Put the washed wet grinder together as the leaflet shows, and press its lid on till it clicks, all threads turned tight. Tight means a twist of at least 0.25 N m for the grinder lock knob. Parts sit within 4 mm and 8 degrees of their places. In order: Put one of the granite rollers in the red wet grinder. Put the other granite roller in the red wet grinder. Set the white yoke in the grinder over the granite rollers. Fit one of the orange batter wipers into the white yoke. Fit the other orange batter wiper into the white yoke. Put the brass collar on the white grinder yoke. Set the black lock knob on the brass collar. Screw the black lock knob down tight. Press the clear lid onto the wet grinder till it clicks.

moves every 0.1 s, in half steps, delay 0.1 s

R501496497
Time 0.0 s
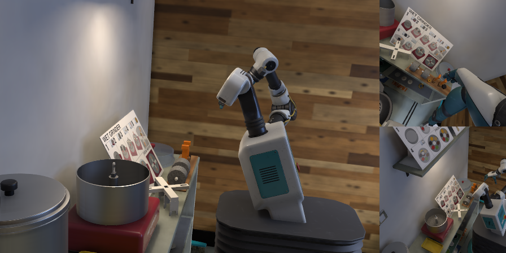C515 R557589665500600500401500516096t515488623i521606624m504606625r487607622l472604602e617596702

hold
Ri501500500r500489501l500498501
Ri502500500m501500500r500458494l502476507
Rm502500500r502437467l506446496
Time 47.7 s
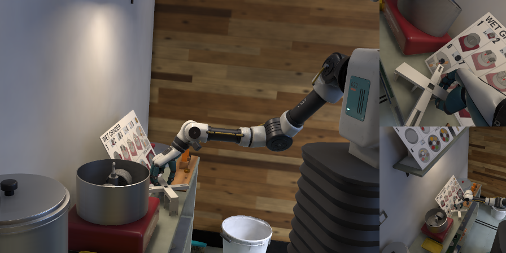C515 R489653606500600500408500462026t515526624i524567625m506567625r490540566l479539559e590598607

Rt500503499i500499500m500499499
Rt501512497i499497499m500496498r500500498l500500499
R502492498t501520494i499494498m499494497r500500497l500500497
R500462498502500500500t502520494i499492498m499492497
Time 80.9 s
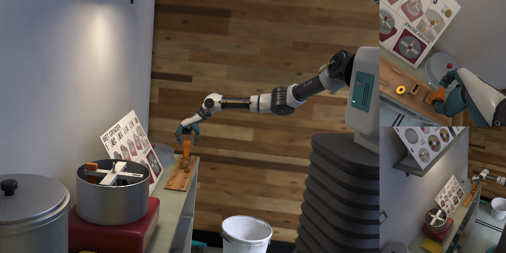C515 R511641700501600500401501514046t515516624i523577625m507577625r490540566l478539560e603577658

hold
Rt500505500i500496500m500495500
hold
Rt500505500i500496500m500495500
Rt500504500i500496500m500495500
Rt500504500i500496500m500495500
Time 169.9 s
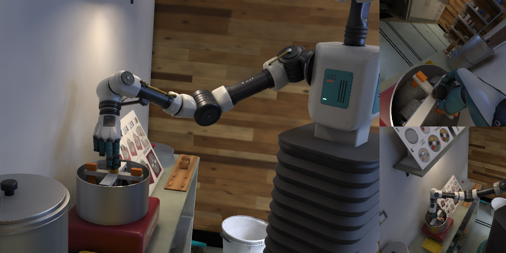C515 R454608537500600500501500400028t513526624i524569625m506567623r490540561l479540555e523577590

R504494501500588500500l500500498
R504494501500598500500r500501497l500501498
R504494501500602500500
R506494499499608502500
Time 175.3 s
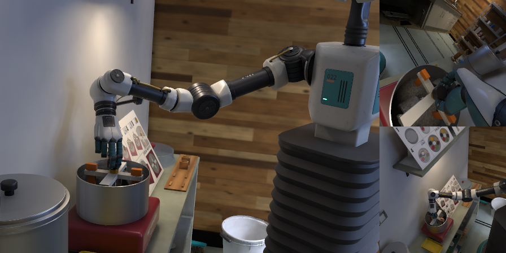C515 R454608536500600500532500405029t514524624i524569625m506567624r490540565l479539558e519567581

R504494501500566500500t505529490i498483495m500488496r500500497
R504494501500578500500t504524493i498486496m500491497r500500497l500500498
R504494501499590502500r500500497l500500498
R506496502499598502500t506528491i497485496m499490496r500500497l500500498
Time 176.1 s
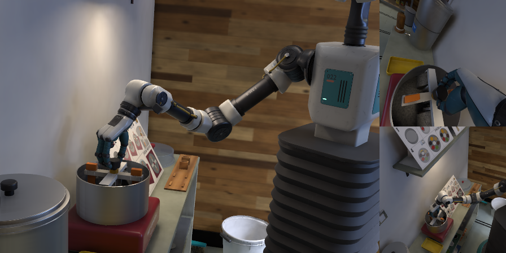C515 R454608537500600499423500436027t510525624i525568625m506567624r490540558l479540552e534591594

R503494503502520501500
Rt513532488i496482494m500486494r500501499l500501499
hold
hold
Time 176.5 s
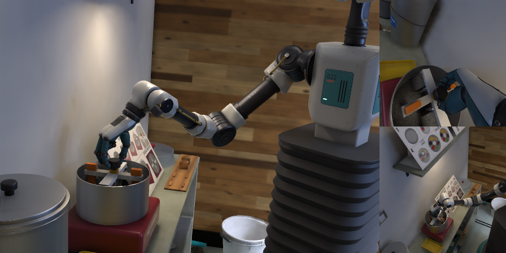C515 R455608537500600499416499446027t510525624i525568626m506567624r490541557l478542551e535592592

R503494500t513532488r500502499
R503494500500506500500
R504494501500526500500
R504494501500544500500
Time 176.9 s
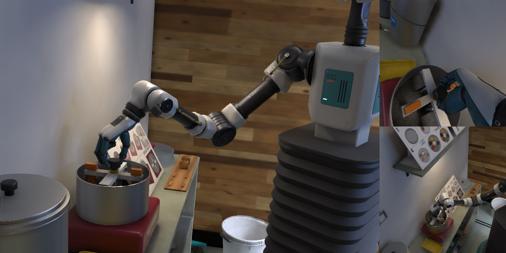C515 R454608537500600499414500448027t511525624i524568626m506567624r490543556l478542551e536593591

R504494501501536498500t514532488
R504494501503516500500
R504494501502506501500
hold
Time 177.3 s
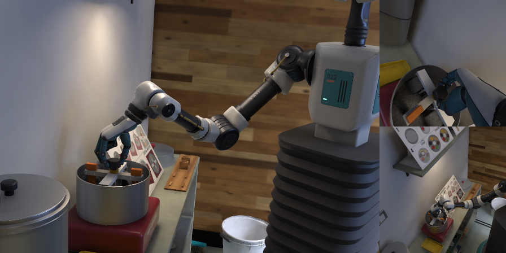C515 R455608537500600500406500465027t511525624i524568626m506567624r490543556l478542551e538594587

hold
R504494501500524500500t516532487i496481493
R504494501500544500500
R504494501500544500500
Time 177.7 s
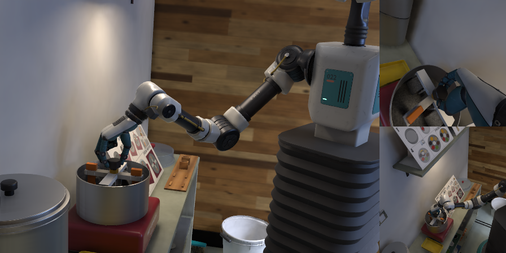C515 R455608537500600500403500475027t511525624i524568625m506567624r490543556l478542551e539594583

R504494501500532500500
hold
Rt517532487
hold
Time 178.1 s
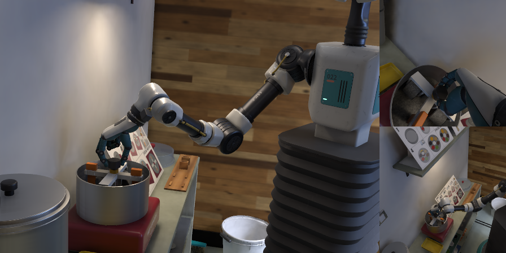C515 R455608537500600499400500491027t511526624i524568625m506567624r490543556l478542551e540595580

hold
Rt510517496i498490498m500492498
Rt499500500i500499500m500499500
Rt500498500i500502500m500502500
R503496500501504498500t500496500i500504500m500504500
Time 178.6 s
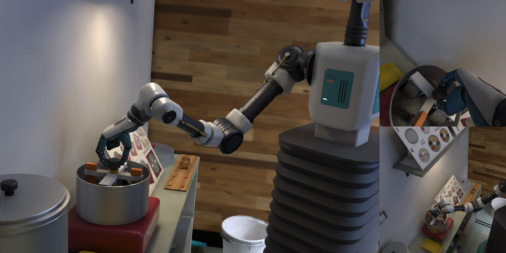C515 R455608537500600499400500492031t510524624i525570626m506569625r490543556l478542551e540594580

Rt502490500i499509500m500510500r500499502l500499501
R503496500t504491500i499509499m500509500r500497503l501497503
Rt504495500i500504499m500505500r500498506l500499504
Rt503500500i500499500r500499504l500499503
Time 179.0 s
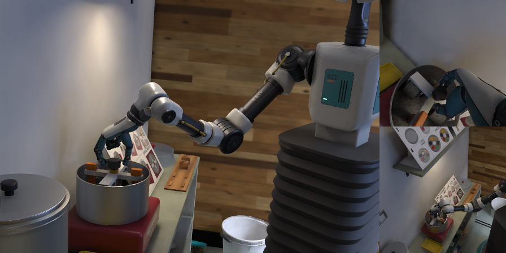C515 R455608537500600500400500493049t513515624i524579625m506578625r490540559l478540554e540594579

R507476498499500502500m500499500l500501504
R511436493493498502500r500500502l501499504
R519402492486496504500l501499504
R528390497480494502500r500500502
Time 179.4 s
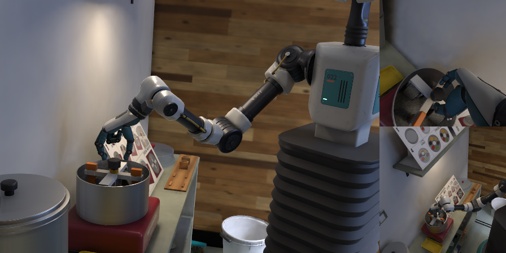C515 R456598536499600495400498492046t515516624i524577625m506577625r490540563l479539558e538592579

R529410509480494499500r500500502
R518446522487496494500r500500502
R508478525r500500502
R501492514498500496500
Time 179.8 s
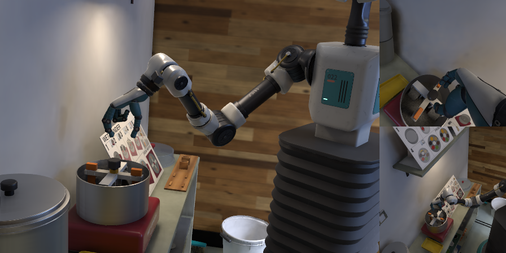C515 R460585539501599485401499490046t515516624i524577625m506577625r490540565l479539560e533589587

R503496503
hold
hold
hold
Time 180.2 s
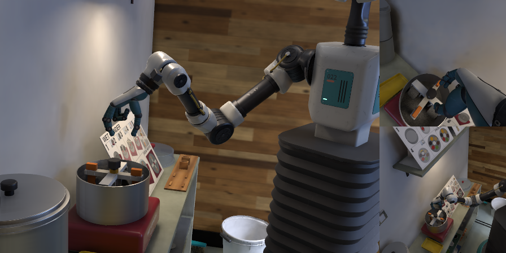C515 R460585539502599485401500490046t515516624i524577625m506577625r490540566l479539560e533589587

hold
R500496500
R500496500
hold
hold
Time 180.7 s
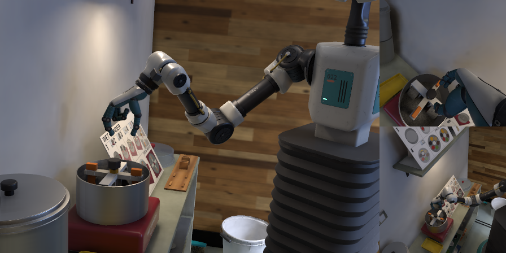C515 R460585539502599485401500490046t515516624i524577625m506577625r490540566l479539560e532589587

hold
B500499495
B500498484
B499497472
B499495460
B499493450
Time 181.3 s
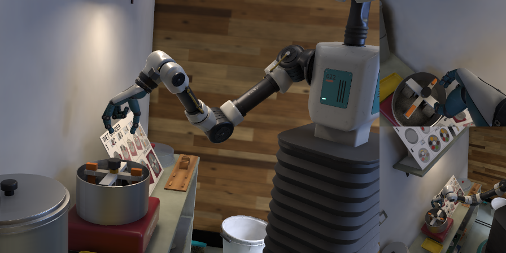C515 R458585550501599485400500495046t515516624i524577625m506577625r490540566l479539560e533589596

B499492442
B498492434
B498491427
B498490421
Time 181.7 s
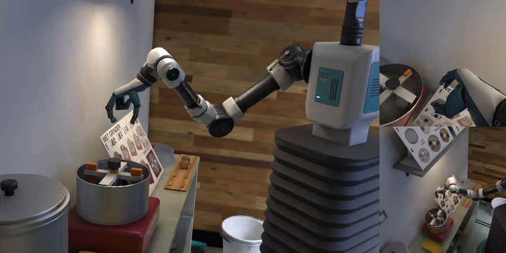C515 R455585578499599485401500510046t515516624i524577625m506577625r490540566l479539560e536589610

R504496500 B498490419
B497490418
B498490418
B498490421
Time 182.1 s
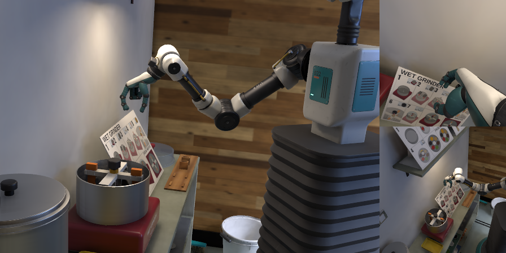C515 R461585627495599486407500536046t515516624i524577625m506577625r490540566l479539560e549589640

B498490426
B498491433
B498492439
B499494450
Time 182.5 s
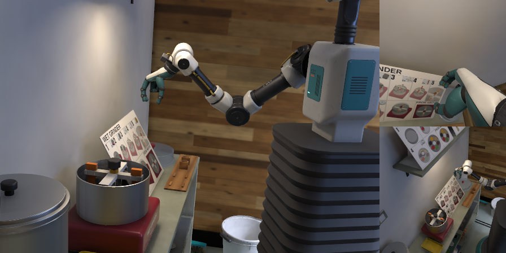C515 R475585664492599487416500554046t515516624i524577625m506577625r490540566l479539560e563589658

B499495459
B499497470
B500498482
hold
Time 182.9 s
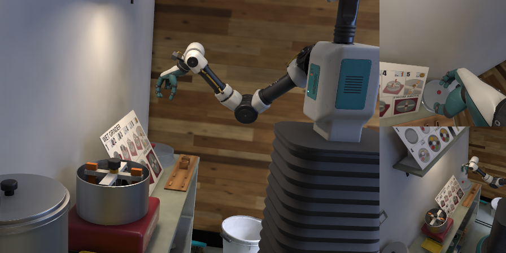C515 R485585682491599488423500563046t515516624i524577625m506577625r490540566l479539560e571589664

hold
hold
hold
hold
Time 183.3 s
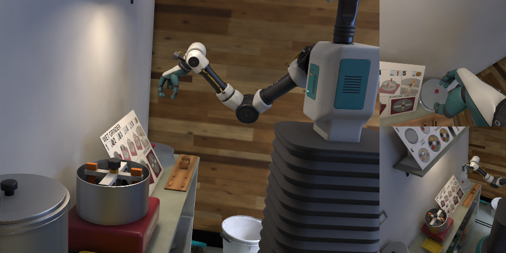C515 R485585683491599488423500564046t515516624i524577625m506577625r490540566l479539560e571589665

R490538517491498507500t500501500i500499500
R474578537481498514500t501507500i500496500m500497500r500500499l500500499
R473604551476500517500t500503500i500498500m500499500r499500500l500501500
R477600553472504519500t500499500i500501500l500500501
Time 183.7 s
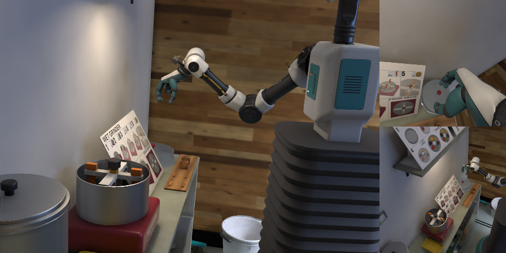C515 R482596687485597480422501563041t515519624i524575625m506576625r490540565l479539559e579590672

R486602556470508521500r500500501l500500501
R492598559472512523500
R501598566474516525500
R507592572476520525500
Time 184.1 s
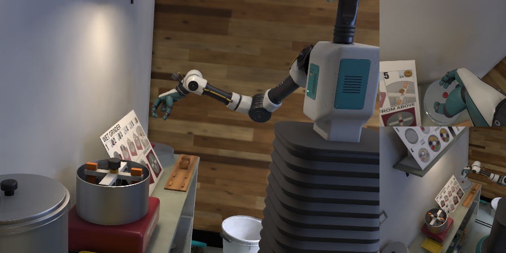C515 R478614697473589465425503566044t515517624i524576625m506576625r490540566l479539560e587590678

R516590579480522524500
R522582576486524524500
R520560558492520517500
R516540537495514511500
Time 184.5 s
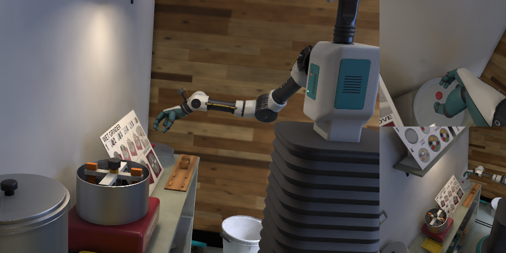C515 R480634714451577458436501577045t515517624i524576625m506576625r490540566l479539560e594591681

R508516515
R506504503500504502500
R502496500
hold
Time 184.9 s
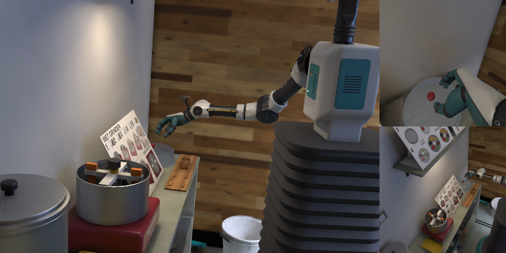C515 R481638717447574460440500580045t515517624i524576625m506576625r490540566l479539560e594591680

R502496498
hold
hold
R485516489
R468538481
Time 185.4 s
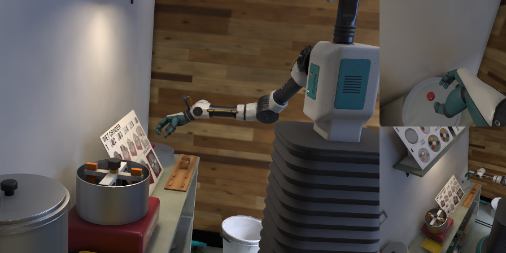C515 R481638718447574460440500580045t515517624i524576625m506576625r490540566l479539560e592592679

R459546474
R465540475500500500500
R476530478
R484522484
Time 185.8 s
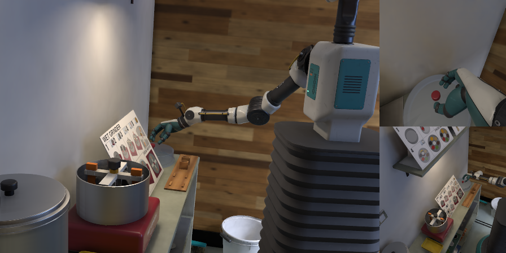C515 R474647714447574459439500580045t515517624i524576625m506576625r490540566l479539560e582592672

R493512489
R497504490
R499498494
hold
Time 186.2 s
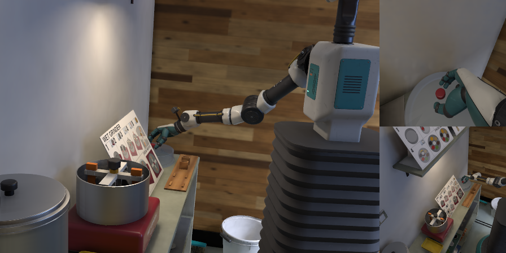C515 R471651711447574459439500580045t515517624i524576625m506576625r490540566l479539560e576590669

hold
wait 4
R506494497
hold
hold
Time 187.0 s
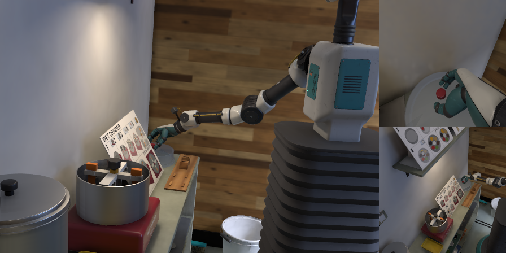C515 R471651711447574459439500580045t515517624i524576625m506576625r490540566l479539560e577590669

hold
Rt500505500i500495500m500495500
hold
Ri500495500m500495500
Rt500504500i500494500m500495500
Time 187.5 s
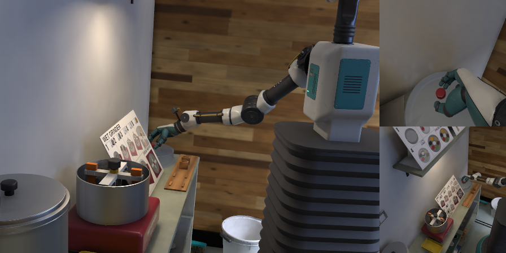C515 R471651711447574459440500580036t515521624i524572626m506572625r490540566l479539560e576590669

Ri500495500m500496500
Rt500503500i500494500m500496500
Rt500503500i500494500m500495500
Rt500503500i500494500
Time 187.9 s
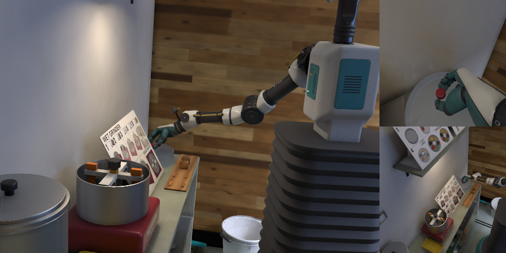C515 R471651711447574459440500580027t515524624i524565626m506567625r490540566l479539560e576590669

Rt500504500i500496500m500501500
Rt500501500m500499500
Rt500507498i499495498m500496498r500500498l500500498
Rt501511497i499494497m500494498r500500497l501500497
Rt501509498i499495498m500496499r500500497
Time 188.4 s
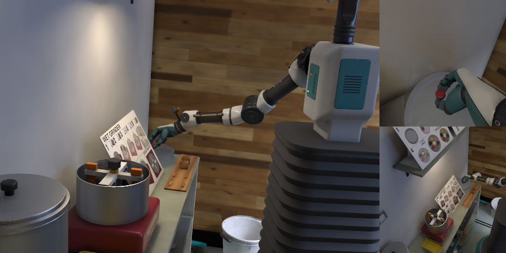C515 R471651711447574459440500580022t515526624i524562625m506564625r490540564l479539558e576590669

R504488498t501510498i499495499r500500497l501501497
R506462501m500496499r500500497
R515432505t501511498i499493498m500494498r500500497l500500498
R538416518i499492498r500500497l500500498
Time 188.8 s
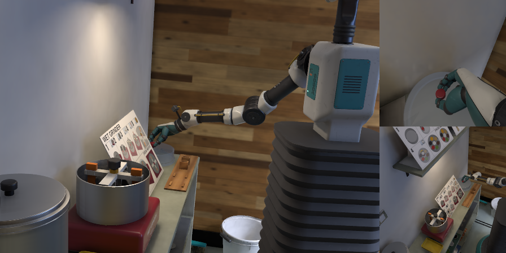C515 R472645712447574460440500580021t515527624i524562626m507564625r490540561l479540555e582592672

R563416528t502513497m499493498l500500498
R571410525500502500500t502516496i498492498r500501497l500501498
R565404509500504500500m499493497l500501498
R553398490500504500500l500501498
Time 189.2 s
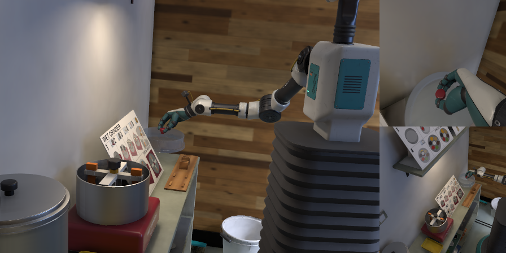C515 R485628717446575461441500581021t515527624i524561626m506563625r491541558l479541553e602588686

R544394475498504500500i499492497r499501499
R530394459
R521398446498502500500
R509402435m500494498r500501499l500501499
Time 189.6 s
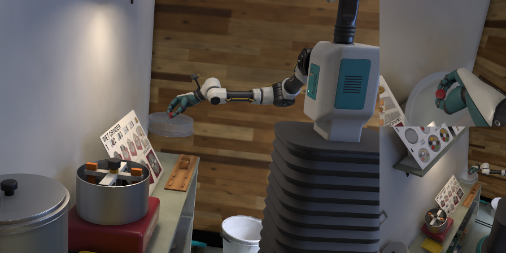C515 R492607709445574462444500583020t515527624i524561625m506562625r490542557l478541551e614572700

R503408429500498500500
R496410426500496500500
R494412424500494500500
R492414422500492500500
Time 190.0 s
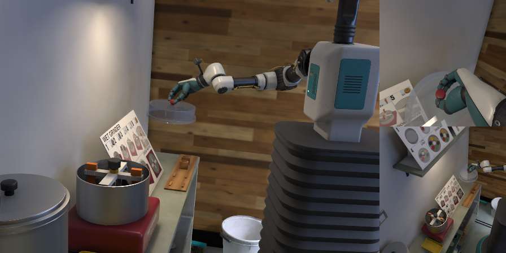C515 R491589695445574461442500582020t515527624i524561625m506563625r490542556l478542551e613560705

R492416418500492500500
R491418416500490500500
R494420418500490500500
R495438436500492500500
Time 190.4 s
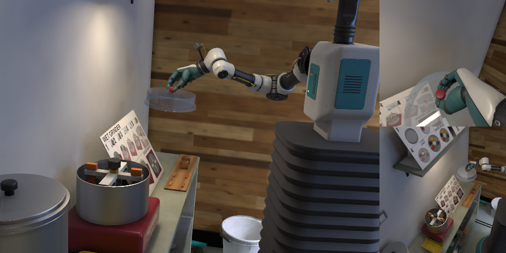C515 R490573679448574458437500578020t515527624i524561625m506563625r490542556l478542551e601575697

R496460458500494500500
R498480480
hold
hold
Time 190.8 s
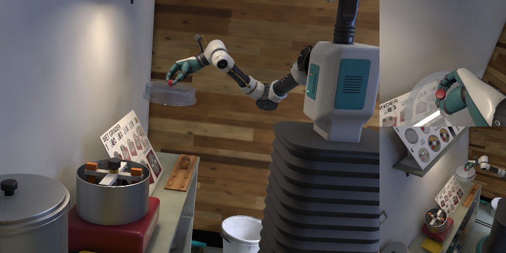C515 R489568673449574457435500576020t515527624i524561625m506563625r490542556l478542551e594580691

hold
hold
hold
R500498496
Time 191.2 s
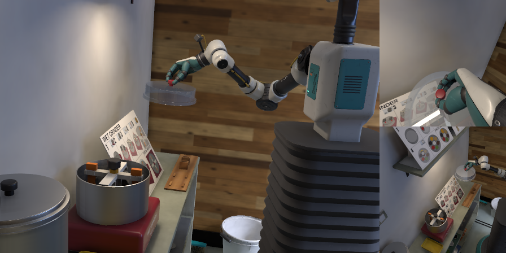C515 R489568673449574457435500576020t515527624i524561625m506563625r490542556l478542551e594580691

R498498496
hold
hold
hold
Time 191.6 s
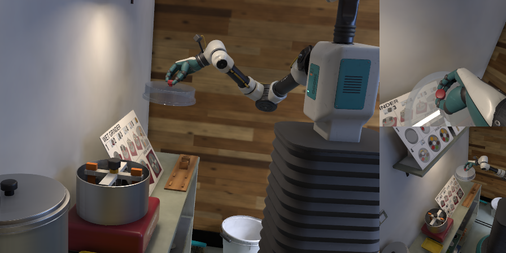C515 R489568673449574457435500576020t515527624i524561625m506563625r490542556l478542551e594581690

B500500502
B500501510
B500502522
B499503534
B499504545
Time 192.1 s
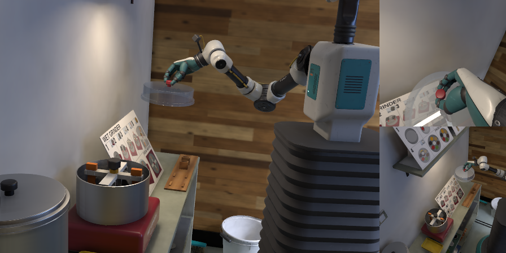C515 R485568667451574455432500573020t515527624i524561625m506563625r490542556l478542551e588581687

B499505555
B499505564
B499506571
B499506577
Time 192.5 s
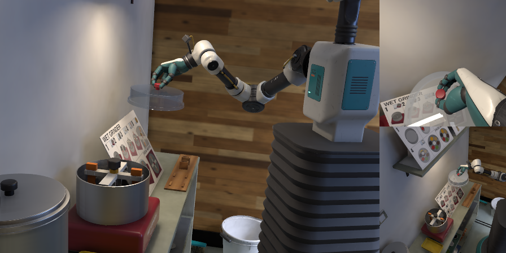C515 R474568640459574447421500561020t515527624i524561625m506563625r490542556l478542551e570581677

B498507580
B498507581
B499507580
B499506580
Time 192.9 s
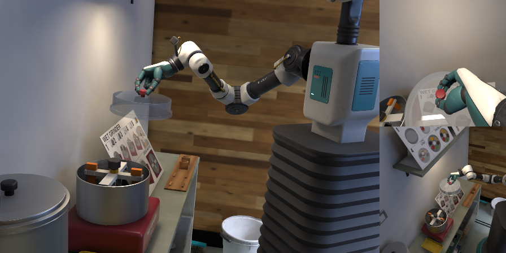C515 R465568601473574439409500541020t515527624i524561625m506563625r490542556l478542551e551581658

B498506575
B498506570
B499505560
B499504552
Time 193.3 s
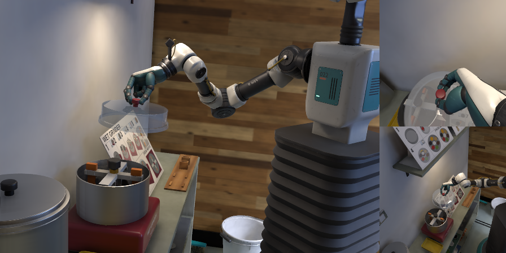C515 R466568564486574435402500521020t515527624i524561625m506563625r490542556l478542551e537581639

B499504542
B500503532
B500501519
hold
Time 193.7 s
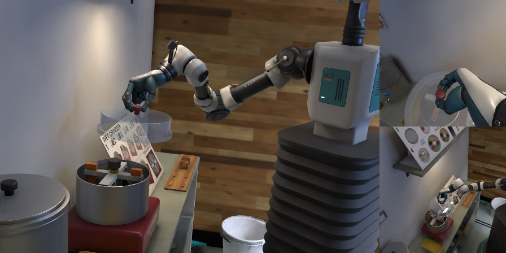C515 R469568545493574434400500510020t515527624i524561625m506563625r490542556l478542551e533581629

hold
hold
hold
hold
